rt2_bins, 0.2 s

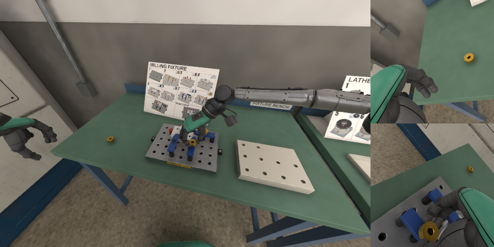R 456 -43 88, -1 -1 -100, -9 100 -1, 23, tips 16 28 124, 25 64 126, 5 66 125, -9 40 59, -21 40 53. L 377 420 171, 0 0 -100, -98 -18 0, 50, tips 15 -15 125, 23 -79 126, 6 -79 125, -10 -40 66, -21 -39 60. Base. Head -2 35. Camera 129 -3 472, 75 -2 -66, -3 -100 0

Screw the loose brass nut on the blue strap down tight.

0 129 128 128 127 127 66 233 128 128 128 128 128 128 128 128 128 128 129 127 128 128 127 128 128 128 128 128 128 123 128 128 128 128 128 128 128 128 128 128 128 128 128 128 128 128 128 128 128 128
